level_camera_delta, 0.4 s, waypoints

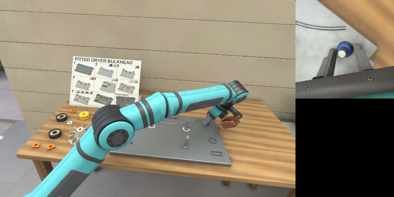R 338 556 740, -26 93 27, 72 0 69, 37. Camera 595, 2 50 86, 100 -4 0

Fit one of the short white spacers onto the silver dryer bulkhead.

R485467511498500498500
